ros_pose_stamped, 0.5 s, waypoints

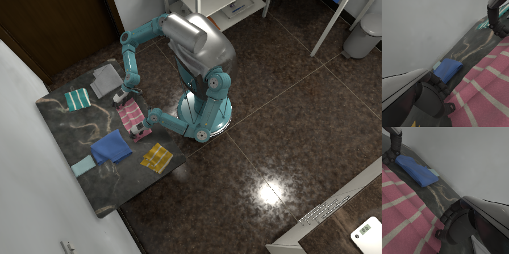R 574 -139 777, 22 0 -98, 98 0 22, 20, tips 15 29 124, 21 65 126, 4 64 125. L 590 92 778, 22 -3 -98, -96 15 -22, 20, tips 15 -29 124, 21 -64 126, 4 -65 125. Base. Camera 637 798 2409, -19 -31 -93, -81 58 -3
right_pose: {position: {x: 0.5738, y: -0.1392, z: 0.7769}, orientation: {x: 0.704, y: 0.701, z: 0.079, w: 0.077}}
right_gripper: {position: 0.0202}
right_thumb: {thumb_x: 0.0148, thumb_y: 0.0290, thumb_z: 0.1244}
right_index: {index_x: 0.0211, index_y: 0.0646, index_z: 0.1256}
right_middle: {middle_x: 0.0037, middle_y: 0.0638, middle_z: 0.1255}
left_pose: {position: {x: 0.5905, y: 0.0922, z: 0.7777}, orientation: {x: -0.646, y: 0.755, z: -0.081, w: 0.074}}
left_gripper: {position: 0.0205}
left_thumb: {thumb_x: 0.0148, thumb_y: -0.0291, thumb_z: 0.1241}
left_index: {index_x: 0.0211, index_y: -0.0645, index_z: 0.1256}
left_middle: {middle_x: 0.0039, middle_y: -0.0646, middle_z: 0.1251}
base: {forward: 0.0000, left: 0.0000, turn_left: 0.000}

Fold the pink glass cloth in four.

right_pose: {position: {x: 0.6043, y: -0.1373, z: 0.7788}, orientation: {x: 0.696, y: 0.696, z: 0.127, w: 0.124}}
right_gripper: {position: 0.0204}
right_thumb: {thumb_x: 0.0148, thumb_y: 0.0295, thumb_z: 0.1246}
right_index: {index_x: 0.0212, index_y: 0.0647, index_z: 0.1260}
right_middle: {middle_x: 0.0037, middle_y: 0.0639, middle_z: 0.1254}
left_pose: {position: {x: 0.6183, y: 0.0914, z: 0.7795}, orientation: {x: -0.644, y: 0.743, z: -0.133, w: 0.120}}
left_gripper: {position: 0.0208}
left_thumb: {thumb_x: 0.0149, thumb_y: -0.0294, thumb_z: 0.1242}
left_index: {index_x: 0.0211, index_y: -0.0648, index_z: 0.1256}
left_middle: {middle_x: 0.0040, middle_y: -0.0642, middle_z: 0.1252}
base: {forward: 0.0001, left: 0.0002, turn_left: 0.000}
